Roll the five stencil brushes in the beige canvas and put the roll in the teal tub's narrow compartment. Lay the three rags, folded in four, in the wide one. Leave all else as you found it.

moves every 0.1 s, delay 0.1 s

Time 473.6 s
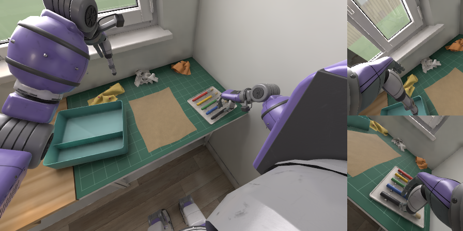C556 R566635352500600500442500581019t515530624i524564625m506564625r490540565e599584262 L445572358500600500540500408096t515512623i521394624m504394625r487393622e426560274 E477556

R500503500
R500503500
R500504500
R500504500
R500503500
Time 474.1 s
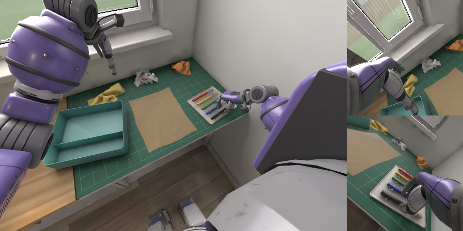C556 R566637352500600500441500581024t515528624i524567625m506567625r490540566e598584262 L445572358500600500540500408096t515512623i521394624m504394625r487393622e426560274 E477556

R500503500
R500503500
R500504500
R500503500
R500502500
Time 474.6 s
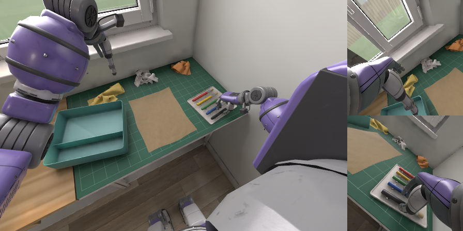C556 R566639352500600500441500581024t515528624i524567625m506567625r490540566e598584262 L445572358500600500540500408096t515512623i521394624m504394625r487393622e426560274 E477556

R500501500
hold
hold
R500502500
R500504500
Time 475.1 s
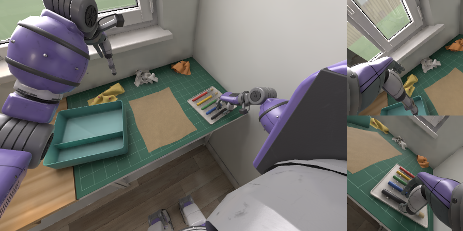C556 R566640352500600500441500581024t515528624i524567625m506567625r490540566e598585262 L445572358500600500540500408096t515512623i521394624m504394625r487393622e426560274 E477556

R500506500
R500507500
R500508500
R500507500
R500506500
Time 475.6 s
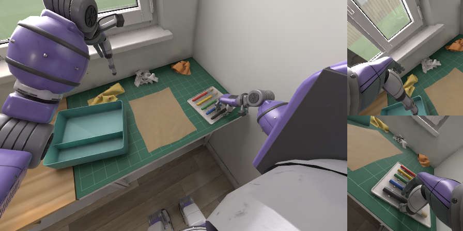C556 R566643352500600500441500581024t515528624i524567625m506567625r490540566e597585262 L445572358500600500540500408096t515512623i521394624m504394625r487393622e426560274 E477556

R500504500
R500504500
R500504500499500500500
hold
Rm501500500
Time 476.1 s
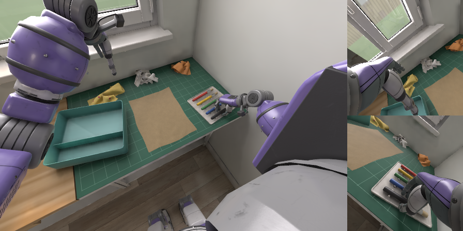C556 R562646350500600500441500581024t515527624i524567625m506566625r490540566e592588260 L440575355500600500540500408096t515512623i521394624m504394625r487393622e422562272 E477556

Rt500502500i500497500m500498500
Rt500504500i500495500m500496500
Rm500496500
Rt500504500i500495500m500496500
Rt500505500i500495500m500496500
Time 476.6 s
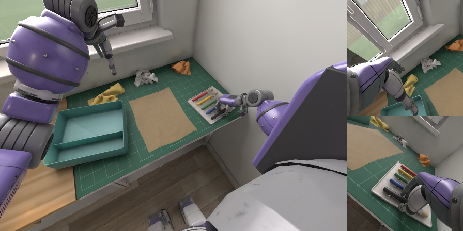C556 R562646350500600500441500581019t515528624i524562625m506562625r490540566e592588261 L440575355500600500540500408096t515512623i521394624m504394625r487393622e422562272 E477556

Ri500495500m500496500
Rt500506500i500500499m500500501
Rt500507500m500501500
Rt500506500i500501500
Rt500502499i499497500m500498499
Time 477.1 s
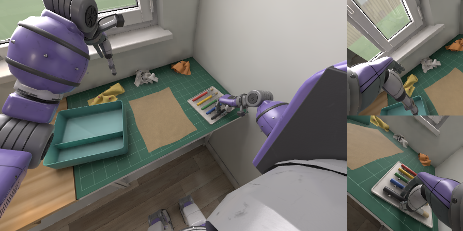C556 R566644352500600500442500581013t515533625i524561625m506560625r490540566e596586263 L445572358500600500540500408096t515512623i521394624m504394625r487393622e426560274 E477556

Rt500505498i499494499m500495499r500500499
Rt501509496i499492497m500492497r500500497
Rt501511497i499493498
Rr500500497
Rt501511497i499495498m499495498r500500497
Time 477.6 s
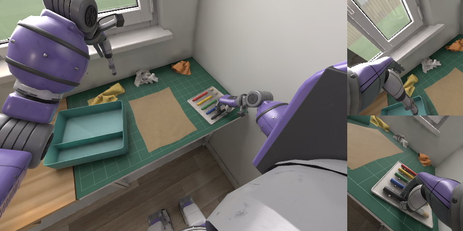C556 R566644352500600500442500581011t515533624i524559625m507559625r490540563e596586263 L445572357500600500540500408096t515512623i521394624m504394625r487393622e426559274 E477556

hold
Ri499494498r500500497
hold
R500499500r500501497
R500496500
R500493500
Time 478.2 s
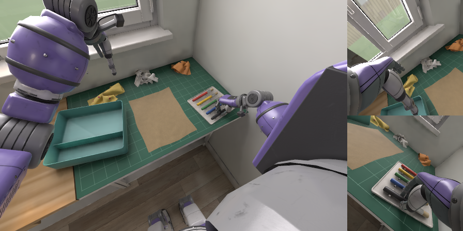C556 R566644352500600500442500581011t515534624i524559625m506559625r490541559e596586263 L445572358500600500540500408096t515512623i521394624m504394625r487393622e426560274 E477556

R500490500r500501498
R500489500
R500489500
R500490500
R500490500
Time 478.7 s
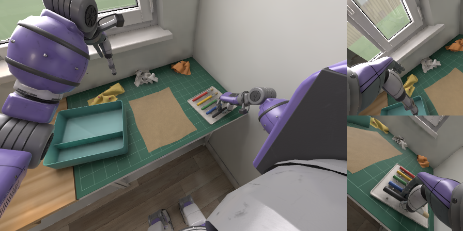C556 R566639352500600500442500581011t515533624i524559625m506559625r490542556e598584262 L445572358500600500540500408096t515512623i521394624m504394625r487393622e426559274 E477556

R500491500
R500494500
hold
hold
hold
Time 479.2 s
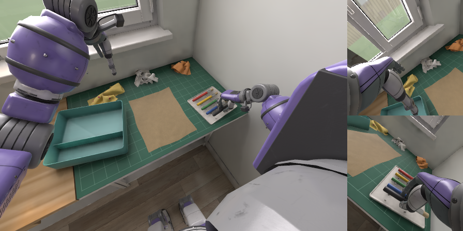C556 R566636352500600500442500581011t515533624i524559625m506559625r490542556e599583262 L445572358500600500540500408096t515512623i521394624m504394625r487393622e426559274 E477556

R492500499
R483500498500501500500
R471500496500502500500
R463500495500502500500e482515499
R459500495500502500500
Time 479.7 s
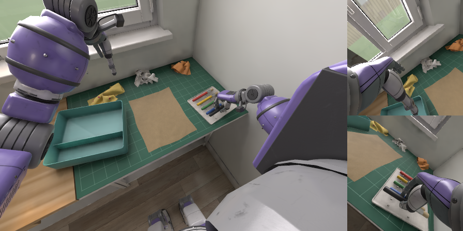C556 R560636351500600500443500582011t515533624i524559625m506559625r490542556e597585262 L445572358500600500540500408096t515512623i521394624m504394625r487393622e426559274 E477556

R459500495500503500500
R459499495500503500500
R459500494500503500500
R458500494
R458500494500502500500
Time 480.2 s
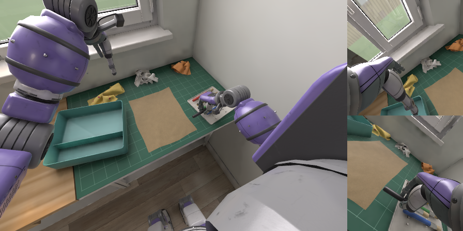C556 R538636348500600500447500585011t515533624i524559625m506559625r490542556e585593263 L445572357500600500540500408096t515512623i521394624m504394625r487393622e426559274 E477556

R459500495500502500500
R458500495500503500500
R459500495
R459500494501502500500
R460500494501503500500
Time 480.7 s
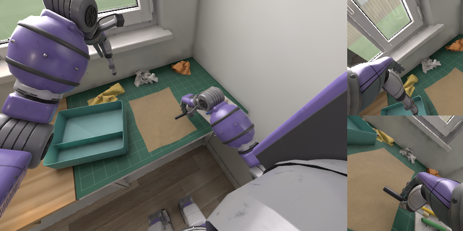C556 R517636346500600500450500587011t515533624i524559625m506559625r490542556e571599265 L445572357500600500540500408096t515512623i521394624m504394625r487393622e426559274 E477556

R459500494500503501500
R459500495500502501500e474503507
R459500495500502500500e478501510
R464502495500503500500e485499514
R469504495e491497516
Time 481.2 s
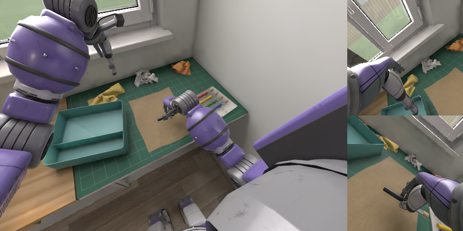C556 R495636343500600500454500589011t515533624i524559625m506559625r490542556e556602267 L445572358500600500540500408096t515512623i521394624m504394625r487393622e426559274 E477556

R478508497500501500500e497496514
R486510498e497498508
R493513499e498500501
R497513499
R500510500
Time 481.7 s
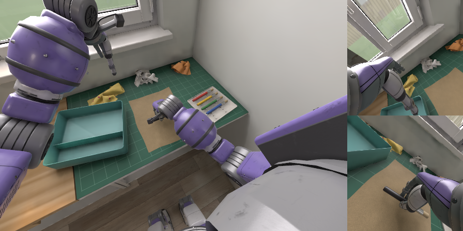C556 R485640341500600500456500590011t515533624i524559625m506559625r490542556e553601272 L445573357500600500540500408096t515512623i521394624m504394625r487393622e426560274 E477556

R500509500
R500507500
R500504500
R500502500
hold
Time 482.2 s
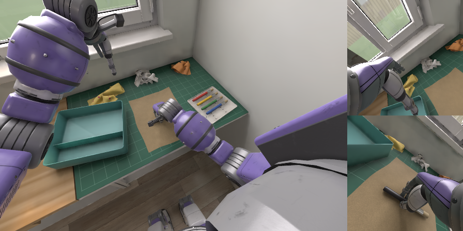C556 R485644341500600500456500590011t515533624i524559625m506559625r490542556e553601271 L445572357500600500540500408096t515512623i521394624m504394625r487393622e426559274 E477556

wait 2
Rt500505498i499497499m500497499r500501500
Rt501500500i500499500m500499500r500499500
Rt500499500i500501500m500501500r500499500
Rt500499500i500502500m500502500r500499500
Rt500499500i500503500m500503500r500501500
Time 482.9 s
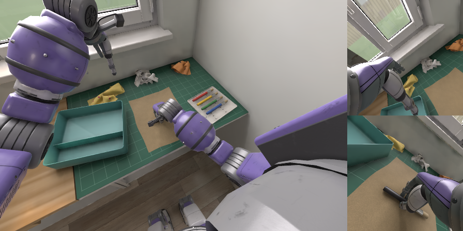C556 R485644341500600500456500590013t515532625i524560626m506560626r490542556e553601271 L445572357500600500540500408096t515512623i521394624m504394625r487393622e426559274 E477556

Rt500498500i500503500m500503500
Rt500497500i500504500m500504500r500499504
Rt500497500r500498506
Rr500498507
Ri500501500r500500506
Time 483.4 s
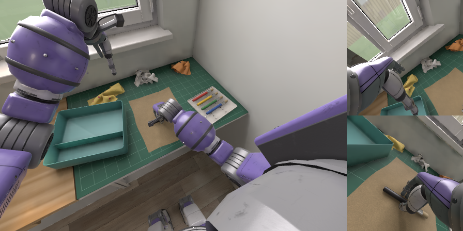C556 R485644341500600500456500590021t515529624i524565625m506565626r490541559e553601271 L445572357500600500540500408096t515512623i521394624m504394625r487393622e426559274 E477556

Rr500500504
hold
Rr500500501
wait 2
R500497500
R500493500
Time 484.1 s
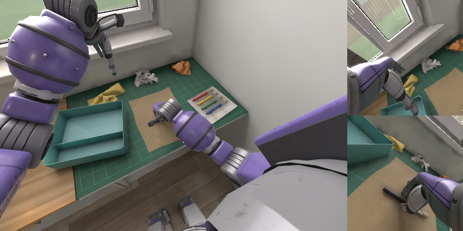C556 R485644341500600500456500590023t515528624i524566625m506565626r490540566e553601271 L445572357500600500540500408096t515512623i521394624m504394625r487393622e426559274 E477556

R500487500
R500484500
R500486500
R500489500
R500494500
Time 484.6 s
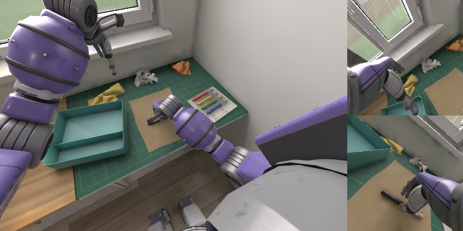C556 R485639341500600500456500590023t515528624i524566625m506565626r490540566e553601272 L445572357500600500540500408096t515512623i521394624m504394625r487393622e426560274 E477556

hold
hold
R508500502
R518500504500499500500
R530500507500498500500
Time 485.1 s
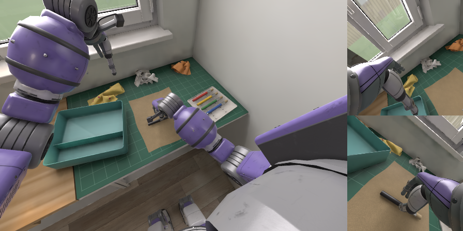C556 R486637341500600500456500590023t515528624i524566625m506565626r490540566e554601272 L445572357500600500540500408096t515512623i521394624m504394625r487393622e426560274 E477556

R539500510500498500500
R542499511500497500500
R543499510500497500500
R542499510500497500500
R544500511500498500500
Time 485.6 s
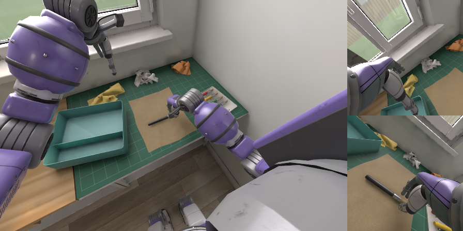C556 R504637346500600500452500588023t515528624i524566625m506565626r490540566e569598273 L445572357500600500540500408096t515512623i521394624m504394625r487393622e426560274 E477556

R542499511500498500500
R542500510500497500500
R542499510500497500500
R543499510500497500500
R543499511500497500500
